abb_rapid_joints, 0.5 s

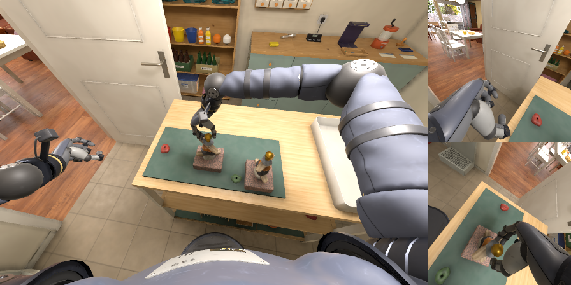R joints 94 20 -105 90 94 -60 0, 512 -15 210, -13 -32 -94, 35 87 -35, 37, tips 15 21 124, 24 73 125, 6 72 126, -10 41 66, -21 40 58. L joints 12 103 -42 135 12 -40 147, 454 362 249, 46 -45 -76, -71 -71 0, 24, tips 16 -20 106, 17 -74 108, 6 -43 74, -10 -40 66, -21 -39 60. Torso joints 832. Base. Head -5 53. Camera 124 -6 684, 60 -5 -80, -9 -100 0
T_ROB_R: MoveAbsJ [94.2,20.4,-104.9,90.0,93.7,-59.9,0.4], vmax, fine, tool0;
T_ROB_R: g_MoveTo 36.6;
T_ROB_R: Set_thumb [14.6,20.9,124.0];
T_ROB_R: Set_index [24.2,72.5,125.4];
T_ROB_R: Set_middle [5.9,72.5,125.5];
T_ROB_R: Set_ring [-9.9,40.9,65.5];
T_ROB_R: Set_little [-21.3,39.9,58.3];
T_ROB_L: MoveAbsJ [12.4,102.9,-42.1,135.2,12.0,-39.6,147.0], vmax, fine, tool0;
T_ROB_L: g_MoveTo 23.7;
T_ROB_L: Set_thumb [16.4,-20.0,106.2];
T_ROB_L: Set_index [16.6,-74.0,107.8];
T_ROB_L: Set_middle [6.2,-43.5,74.0];
T_ROB_L: Set_ring [-9.9,-39.9,65.9];
T_ROB_L: Set_little [-21.1,-38.8,59.7];
Set_torso [831.7];
Set_base [0.0,0.0,0.0];
Set_head [-5.1,53.2];

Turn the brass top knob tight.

T_ROB_R: MoveAbsJ [89.0,16.1,-98.2,80.6,106.2,-74.8,-68.9], vmax, fine, tool0;
T_ROB_R: g_MoveTo 36.1;
T_ROB_R: Set_thumb [14.7,20.8,124.1];
T_ROB_R: Set_middle [5.8,72.5,125.5];
T_ROB_R: Set_ring [-9.9,40.0,65.5];
T_ROB_R: Set_little [-21.3,38.9,59.3];
T_ROB_L: MoveAbsJ [12.4,102.7,-42.3,135.1,11.7,-39.6,147.1], vmax, fine, tool0;
T_ROB_L: g_MoveTo 24.0;
T_ROB_L: Set_thumb [16.0,-19.5,106.9];
T_ROB_L: Set_middle [6.2,-43.5,74.1];
T_ROB_L: Set_ring [-9.9,-39.9,65.8];
T_ROB_L: Set_little [-20.8,-38.7,59.8];
Set_torso [833.1];
Set_head [-5.0,53.2];
